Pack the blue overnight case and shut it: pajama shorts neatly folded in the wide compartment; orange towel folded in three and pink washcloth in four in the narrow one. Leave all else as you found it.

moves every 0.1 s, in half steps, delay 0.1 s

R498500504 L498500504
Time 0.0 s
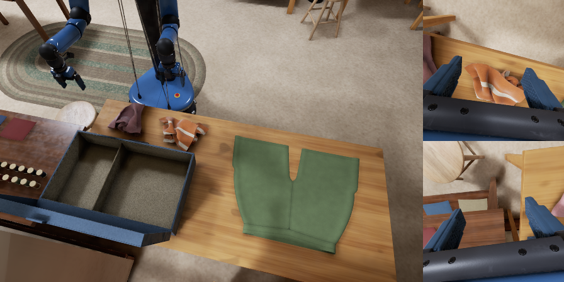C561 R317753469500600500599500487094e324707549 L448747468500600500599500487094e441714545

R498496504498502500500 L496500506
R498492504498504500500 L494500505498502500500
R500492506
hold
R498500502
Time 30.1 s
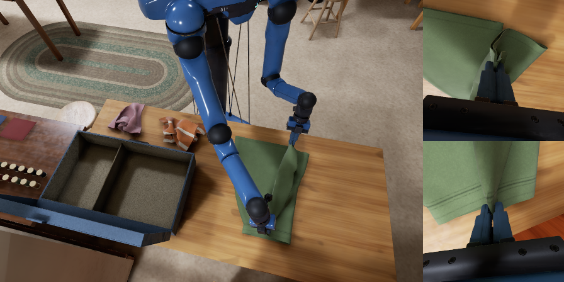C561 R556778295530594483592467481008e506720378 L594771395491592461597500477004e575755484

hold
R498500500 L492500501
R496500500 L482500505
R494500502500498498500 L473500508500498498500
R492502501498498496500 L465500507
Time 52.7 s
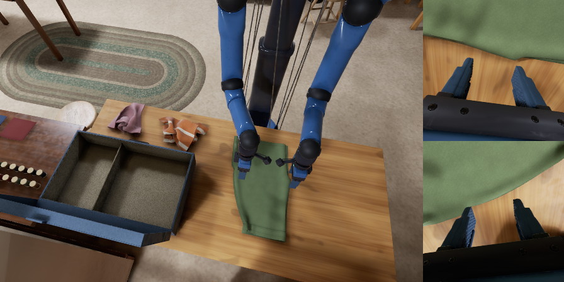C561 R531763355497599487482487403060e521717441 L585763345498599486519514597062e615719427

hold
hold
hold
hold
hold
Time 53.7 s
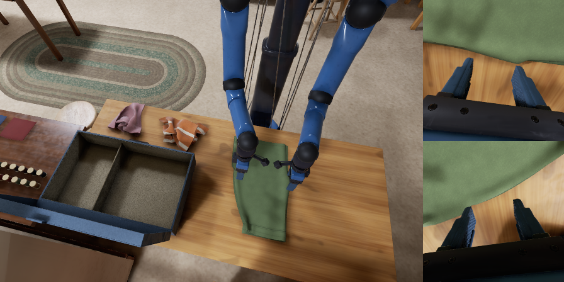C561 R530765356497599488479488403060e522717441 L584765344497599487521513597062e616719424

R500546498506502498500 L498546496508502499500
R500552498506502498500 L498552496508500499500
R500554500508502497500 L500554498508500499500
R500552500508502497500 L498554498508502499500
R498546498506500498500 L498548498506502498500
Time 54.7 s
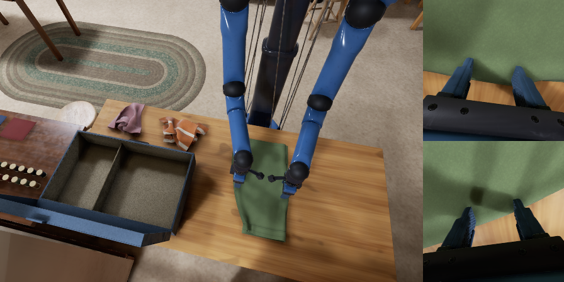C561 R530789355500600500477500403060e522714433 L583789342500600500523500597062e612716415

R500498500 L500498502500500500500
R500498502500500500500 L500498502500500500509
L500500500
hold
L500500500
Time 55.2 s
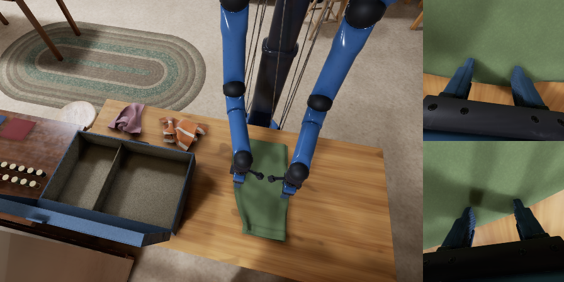C561 R530789355500600500476500403060e522714433 L583789342500600500524500597059e612716415

hold
hold
R500502500
R500504500 L500504500
R500506500 L500506500
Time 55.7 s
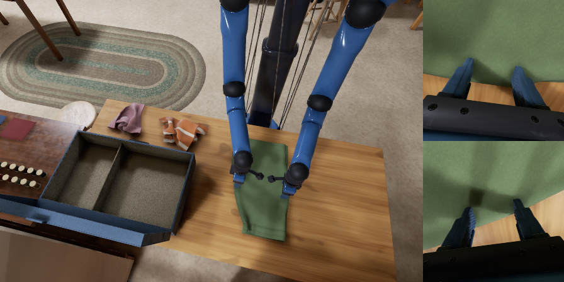C561 R530790355500600500477500403060e522714433 L583790342500600500524500597061e612716415

R500508500 L500506500
R500508500 L500504500
R500506500 L500504500
R500506500 L500506502
R500508500
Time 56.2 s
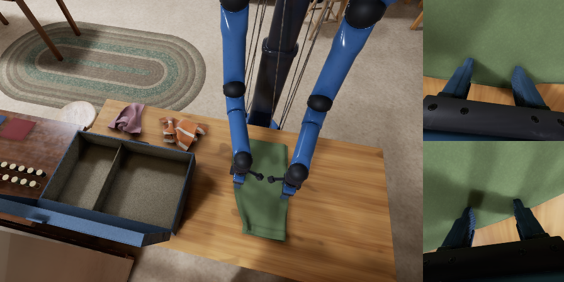C561 R530792355500600500476500403060e522714432 L583791342500600500524500597061e612715414

hold
L500506500
hold
hold
L500506500
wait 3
R500506500500500500494 L500506500500500500495
hold
L500506500502498500495
R500508500
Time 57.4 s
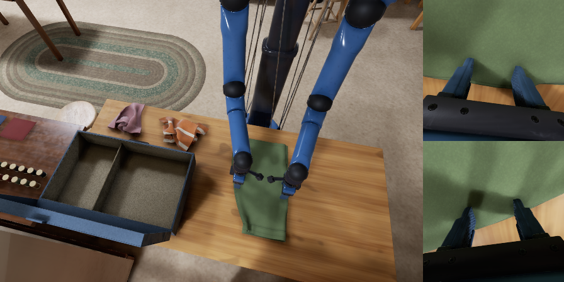C561 R530792355500600500476500403060e522714432 L583791342500600499524500597061e612715414

hold
L500506500500500500497
hold
hold
R500508500500500500494 L500506500500500500496
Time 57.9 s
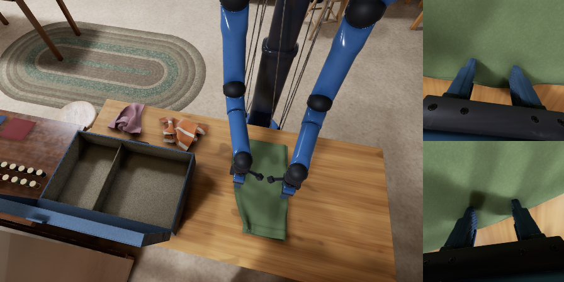C561 R530792355500600500476500403055e522714432 L583791342500600500523500597054e612715414

hold
R500506500 L500506500500500500497
hold
R500508500500500500493 L502508500502500502496
hold
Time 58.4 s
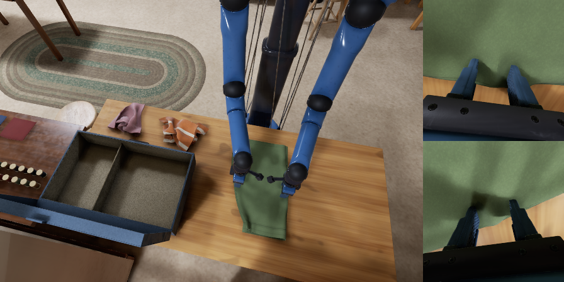C561 R530792355500600500476500403049e522714432 L582791342500600500523500597047e612715414

L500506500500500500500
hold
R500508502502500500494 L502506500500500500493
hold
hold
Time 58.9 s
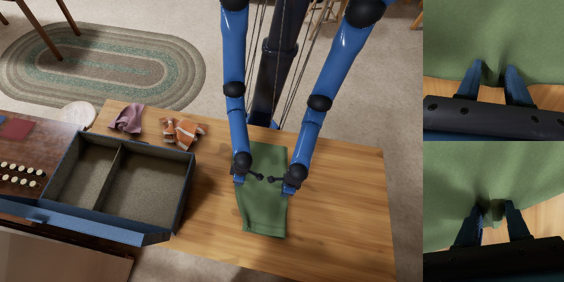C561 R530792355500600500476500403037e522714432 L583791342500600500523500597037e612715414

L500508500
R500508502500500500493 L500506500500500500493
hold
L502508500
hold
R500508500500500500494 L502506500502500500494
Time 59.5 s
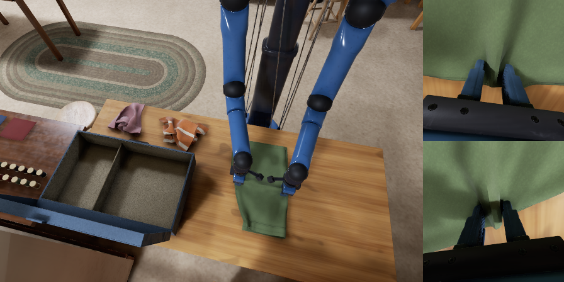C561 R530792355500600500476500403031e522714432 L582791342500600500524501597031e612715414

hold
hold
hold
R500508502502500500493 L502508500500500500493
hold
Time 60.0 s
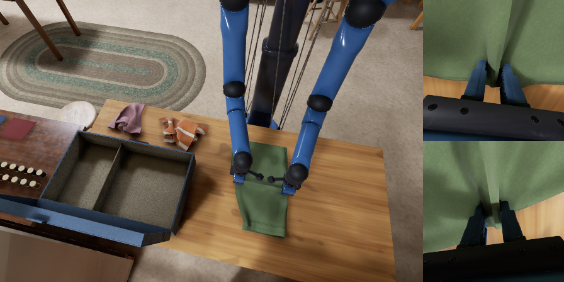C561 R530792355500600500476500403020e522714432 L582791342500600500524500597020e612715414

hold
hold
R500510500500500500493 L502506500500500498493
hold
L500508500
R498508502
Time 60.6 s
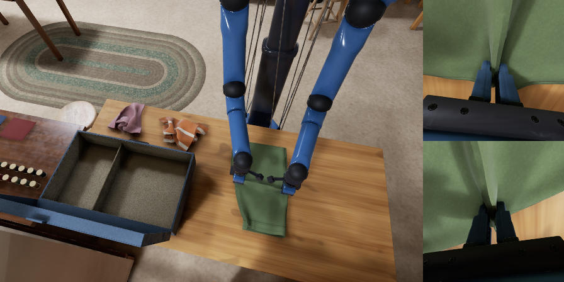C561 R530792355500600500476500403014e522714432 L583791342500600500524500597014e612715414

R498508502500500502493 L502506500502500500493
R500508500500500502493 L502506500502500500493
hold
hold
hold
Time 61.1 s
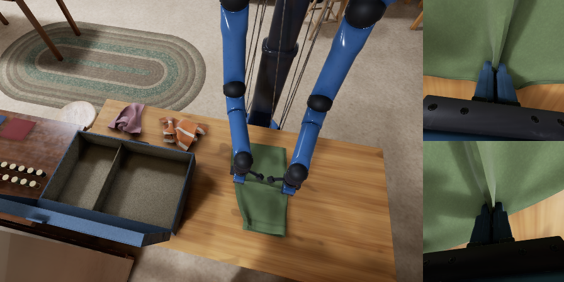C561 R530792355500600500476499403008e522714432 L582791342500600500524500597009e612715414

hold
R498510502
L502508500
R500508502
hold
L502506500
hold
R498510502
hold
L500508500
R500508502
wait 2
R498510502 L502506502
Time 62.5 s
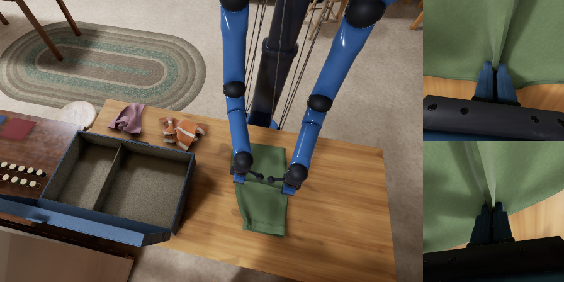C561 R530792355500600499476499403008e522714432 L582792342500600500524500597009e612715414

hold
hold
hold
R498508502 L502508500
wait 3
R500510502
hold
L502506500
hold
R498508502
L500508500
hold
R498510502
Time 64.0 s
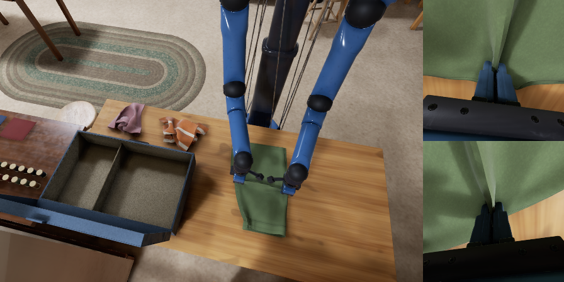C561 R530792355500600499476499403008e522714432 L582791342500600500524500597009e612715414

hold
hold
L502506500
hold
R500508502 L502508500
hold
hold
R498510502
hold
hold
R498508502
hold
hold
hold
R498510502
hold
hold
hold
R498508502
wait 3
R498502502 L502500500
R498494502 L502494500500500500500
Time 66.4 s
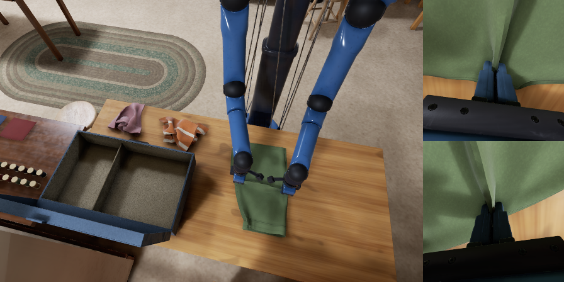C561 R530792355500600499476499403008e522714432 L583791342500600500524500597009e612715414

R498484500 L500484500
R500474500 L500474502
R500466502498500500500 L502464502498498500500
R500460502 L502460500
R498460500 L500460500498500500500
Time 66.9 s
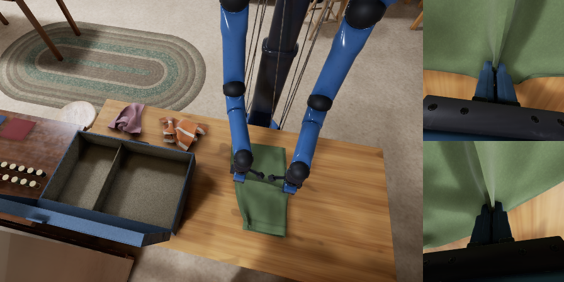C561 R530786355500600499476499403007e522715434 L583786342500600499523501597008e613716416

R498460498 L500460500
R498462498 L500462498
R500462500498500500500 L500462498498500500500
R500460500 L502460500
R500460502 L502460502
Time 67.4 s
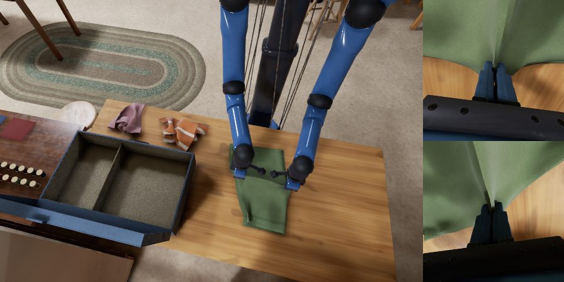C561 R529775355500600498476498403007e522715436 L583775342500600498523502597008e613717417

R500464500 L502464500
R498470500500500502500 L500470498500500502500
R498476498 L500476498
R500482500 L500484500
L500490500
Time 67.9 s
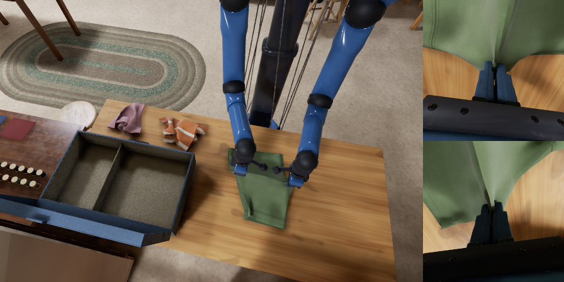C561 R529766355499600498476497403007e522715435 L583766342499600497523503597008e613717417

hold
hold
hold
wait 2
R498486498496500500500 L500488498496500500500
R498474494494500500500 L498476496494500500500
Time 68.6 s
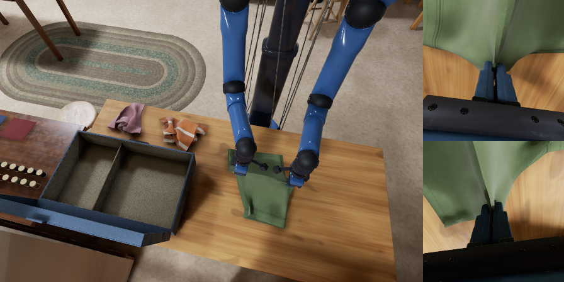C561 R529765355499600498476498403007e522715435 L583765342499600497523503597008e613716417

R497462492494500502500 L499464492492500501500
R495452488492500503500 L497454488492498501500
R496444480488500503500 L495444484490498501500
R496440476488500503500 L494440477488500503500
R494438473488500503500 L494440473488500503500
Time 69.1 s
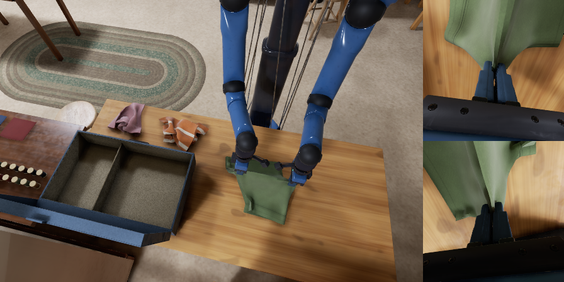C561 R529754351498599490477490403007e522715435 L582754339498599489523511597008e613716416

R492438473488500503500 L494440471488500503500
R490440471488500503500 L492440471488500501500
R491442467488500503500 L492442471488500501500
R493446467490500503500 L490444469490500501500
R493446465492500501500 L491448465492500501500
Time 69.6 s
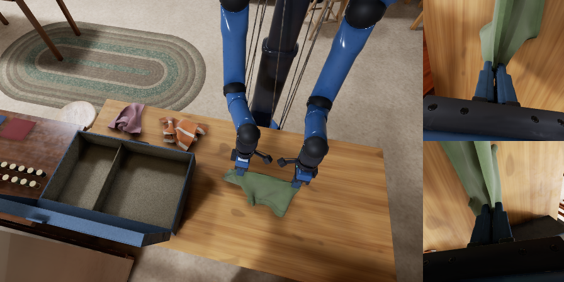C561 R527738343495597478477478405007e522713429 L580738331495597478523523595008e610714411

R491448461494500502500 L491448461494500502500
R489450457494500502500 L491450459494500502500
R488450455494500502500 L490450455494500502500
R486452455494500502500 L488452453494500502500
R486452453494500502500 L488452453494500502500
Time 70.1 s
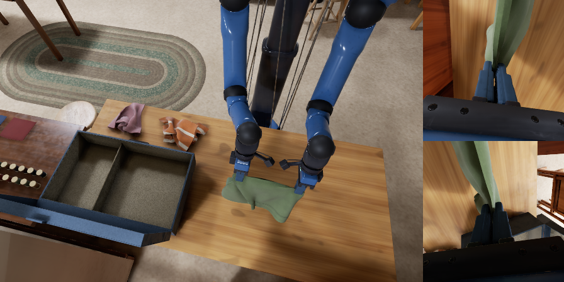C561 R524724332494596472478472407007e522707418 L577724320494596472522529593008e607708401

R488454451494500502500 L488454453494500502500
R488456451 L488456453
R488458453 L488458453
R488460453500500500500 L488460451502500500500
R488464453502500500500 L488464451
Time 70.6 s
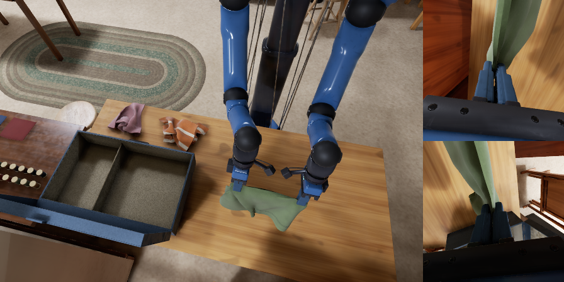C561 R521712318493595469478468408007e522697406 L574712307493595469522532592008e602699388

R490468455 L488468453502500498500
R491472461502500500500 L489472459
R492476471 L492476469500500500500
R494482479 L496482480
R497490490 L499490490500500500500
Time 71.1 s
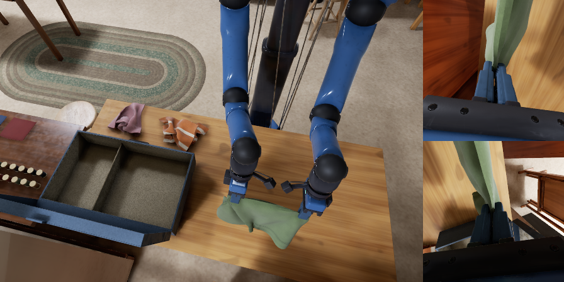C561 R518704307493596471478471407007e520685395 L571705294494595471522530593008e599687377

hold
hold
hold
hold
hold
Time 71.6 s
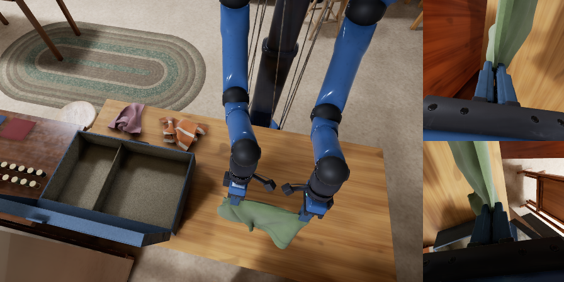C561 R518703305493595471478470407007e520683394 L571704293494596471522530593008e599685376

R498498502
hold
R500498502
hold
hold
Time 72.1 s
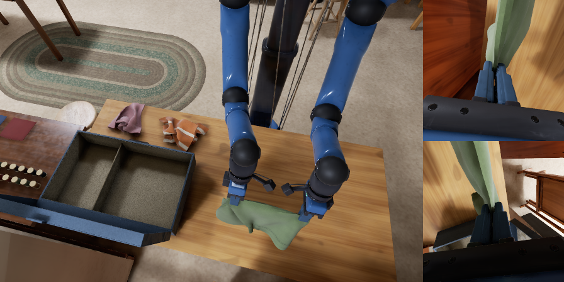C561 R517703305493595471478470407007e520683394 L571704293494596471522530593008e599685376

hold
hold
hold
hold
hold
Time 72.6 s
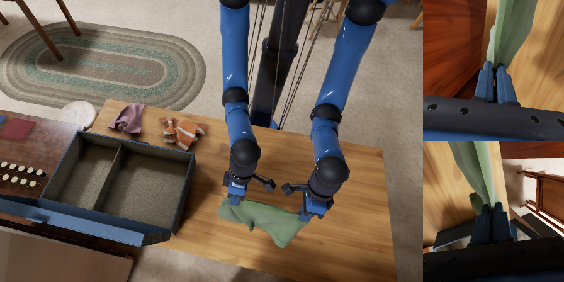C561 R517704305493595471478470407007e520684394 L571704293494596471522530593008e599685376

hold
hold
hold
hold
hold
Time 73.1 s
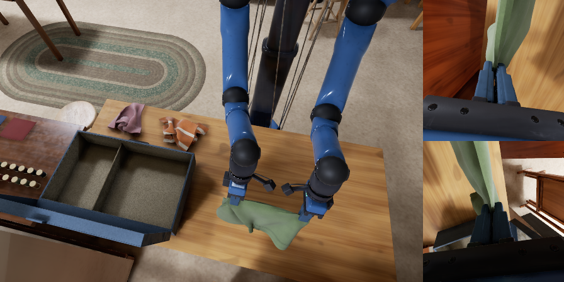C561 R517704305493595471478470407007e520684394 L571704293494596471522530593008e599685376

hold
B500499500
B500495500
B500488499
B500480499
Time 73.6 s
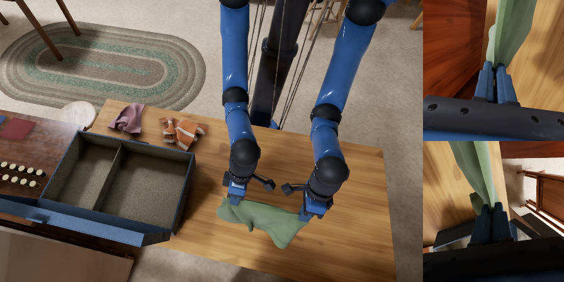C561 R517703305493595471478470407007e519684394 L570704293494596471522530593008e598685376

R492498503500500498500 B500472499
B501465499
B501458499
B500453499
B500448499
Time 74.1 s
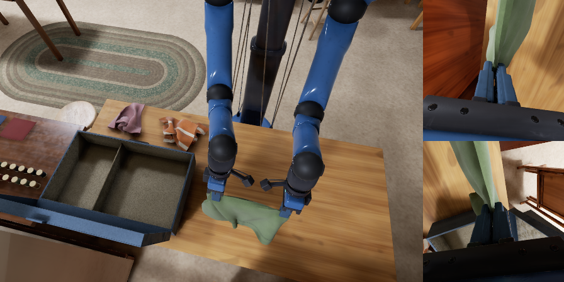C561 R500703309493596471477471407007e503683397 L553704296493595471523530593008e582685380

B501444499
B501440499
B500437499
B500435499
B501434498
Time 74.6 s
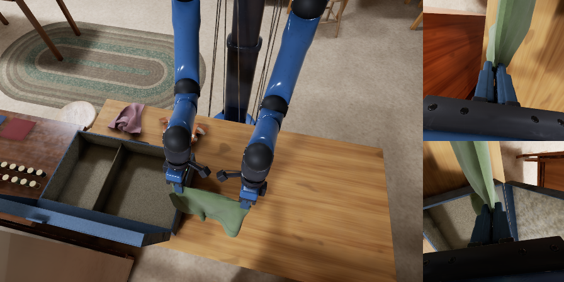C561 R469703316493596471477471407007e472683404 L522704303493596471523530593008e550685386

B501434498
B501435499
B501437499
B500440498
B500444498
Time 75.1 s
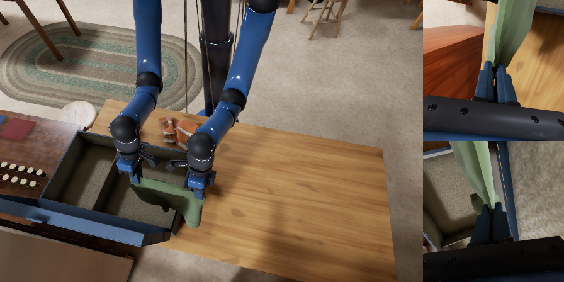C561 R432703324493596471476471407007e436683412 L485704311494596471524530593008e515685394

B501448499
B501453499
B500459499
B500466499
B500472500
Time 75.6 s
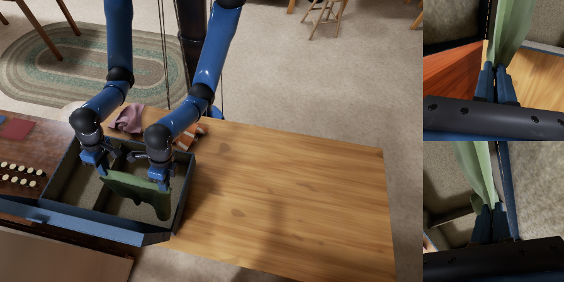C561 R404704331493596471476471407007e409683419 L457704317494596471524530592008e487685400

B500480500
B500488500
hold
hold
hold
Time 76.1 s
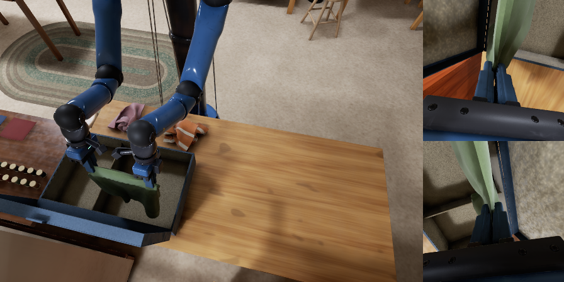C561 R395703333493596471476471407007e400683421 L448704320494596471524530592008e478685402

hold
hold
hold
hold
hold
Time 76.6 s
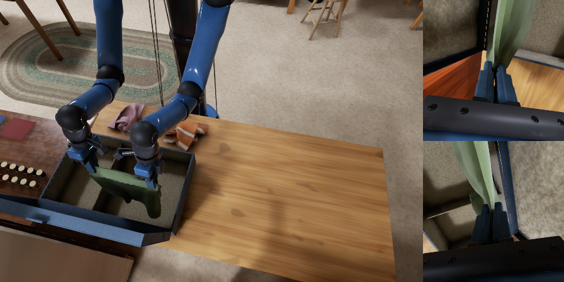C561 R395703333493596471476471407007e400683421 L449704319493596471524530592008e478685402

hold
hold
hold
hold
hold
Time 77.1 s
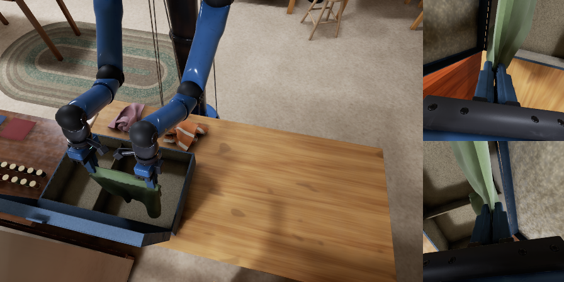C561 R396703333493596471476471407007e400683421 L449704319493596471524530592008e478685402

hold
hold
hold
R500504498 L500504498
R498512496 L498512496
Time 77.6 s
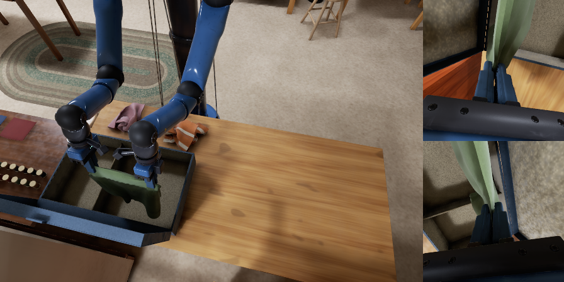C561 R395704333493596471476471407007e400683421 L448704319493595471524530592008e478685402

R497520492498500500500 L498520494498500500500
R495526490 L497526492
R495532488496500500500 L497530488498498500500
R495534486496498500500 L497534484496498500500
R495536484 L497536484
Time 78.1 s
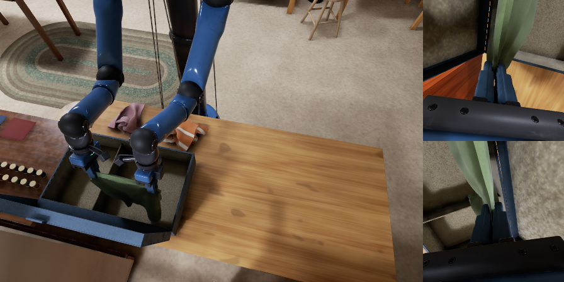C561 R394711330493595470476469408007e399684422 L448711316494595470524531592008e478686403

R495534484496500500500 L495536486
R495534484 L495536484498500500500
R495536484 L495536482496498500500
R494534479496500500500 L496534480
R494536477 L494536479496500500500
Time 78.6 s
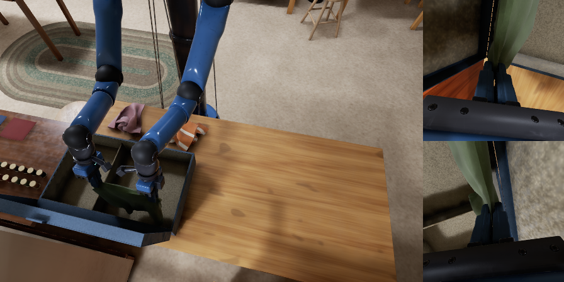C561 R393722325494595468476468408007e399684422 L446722311494595468523533592008e478686403

R496536480 L495536482
R495534486498500498500 L497536486
R497532492 L499534492498500498500
R500534502500500498500 L500532502500500498500
R505532514502500498500 L505532514502500498500
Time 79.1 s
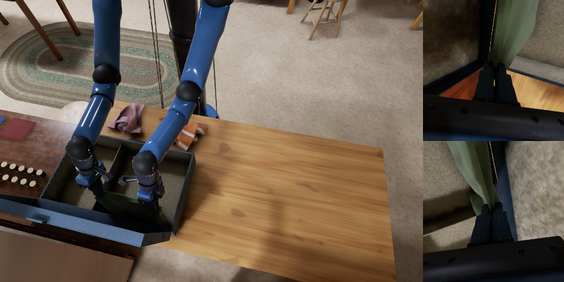C561 R392732320495594467476467409007e398681420 L445732307495594467524533591008e478684401

R506532527504500498500 L508532525504500496500
R507530533504498496500 L508530531504500496500
R509530535504498496500 L509530535506500496500
R509530535504500496500 L509530535506500496500
R507530533506500498500 L507530533506500496500
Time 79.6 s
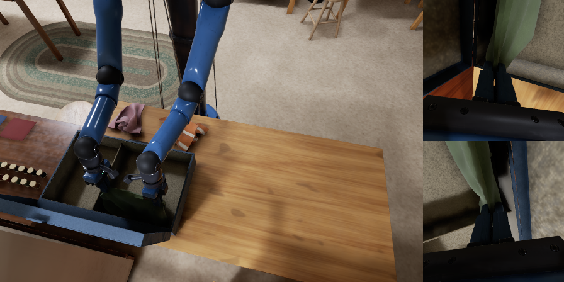C561 R394741328498596471476471407007e398687424 L447741315498596471524528593008e478689405

R508530531506500498500 L507530533
R508530531506500496500 L508530531504498498500
R507530533 L510530531506498496500
R507528533504500498500 L509528533506500496500
R509528533506500496500 L509528535506500498500
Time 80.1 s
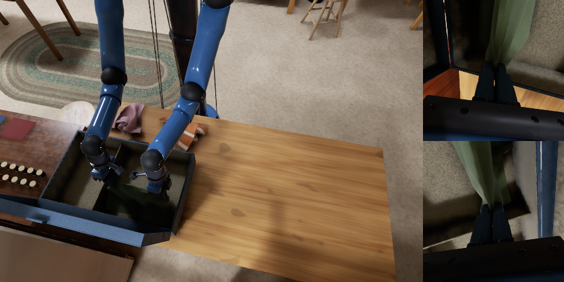C561 R396750336500597476476476406007e398694430 L449750323500597476525523594008e480695410

R509526533506500496500 L508526531504500498500
R508524529504500498500 L508524529504500498500
R506520527504500498500 L508522527504498498500
R504514520504500498500 L506516521504498498500
R503510514 L505510514
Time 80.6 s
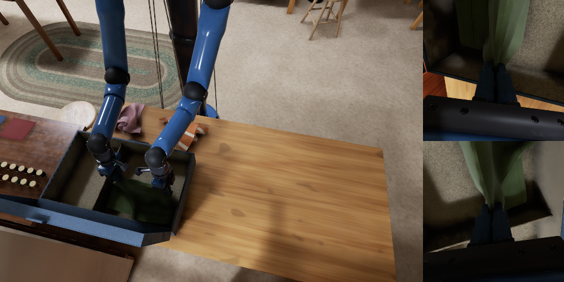C561 R398756344502598481475482405007e399699435 L451757331502598480524519595008e482700416

R501506508 L501504508502500498500
R502502504
hold
hold
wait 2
R500502506502500500500 L502504504
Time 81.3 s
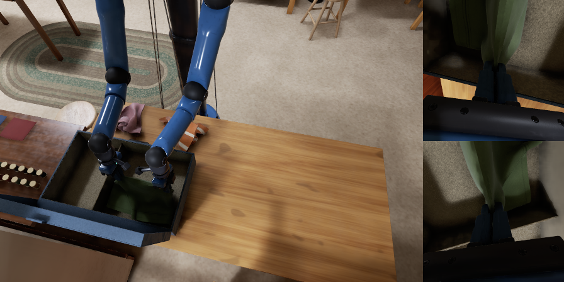C561 R398758346502598481475482405007e399700437 L451758332503598482524517595008e482701417

R501508510504498498500 L503508510502500500500
R503514516 L505512516504500498500
R504516520504500498500 L507516519504500498500
R506518525506500498500 L506520523504500498500
R506520525506500498500 L508522527504500498500
